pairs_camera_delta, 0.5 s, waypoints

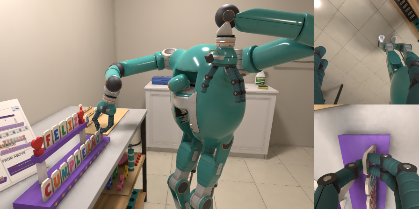R -271 117 1068, -33 90 30, 93 35 -4, 4, tips 0 -11 146, 12 10 146, -12 10 146. L 210 -38 733, 0 96 27, -56 -23 79, 126, tips 0 75 145, 12 -74 147, -12 -74 147. Base. Camera 488, 0 -96 -27

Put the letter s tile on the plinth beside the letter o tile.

R: position x=+2 y=-15 z=-4 rotation rx=+0.0 ry=+0.0 rz=+0.1 grip=+26 thumb thumb_x=+0 thumb_y=-14 thumb_z=-1 index index_x=+0 index_y=+13 index_z=+1 middle middle_x=+0 middle_y=+13 middle_z=+1 | L: position x=+0 y=+0 z=+0 | base forward=+0 left=+0 turn_left=+0.0
